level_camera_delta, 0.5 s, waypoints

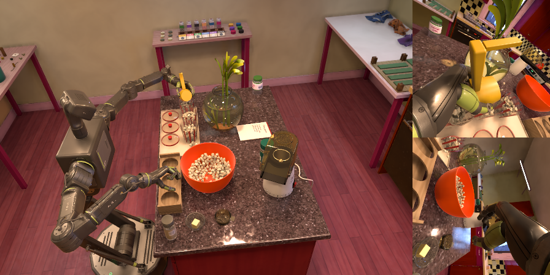R -216 1098 940, 71 70 -6, 32 -25 91, 42, tips 15 19 124, 24 75 125, 6 76 125, -10 40 66, -21 39 59. L -214 1164 1735, 16 38 -91, -98 -5 -20, 67, tips 17 -6 125, 21 -88 126, 4 -89 125, -13 -90 121, -28 -85 109. Base. Camera 2267, -5 66 75, 100 7 0

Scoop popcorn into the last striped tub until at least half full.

R500500500500500500501t500499500i500500500r500500500l500500500 L496487516462493488486t500469496i500516500m500509499r500504500l500500500 B500500500
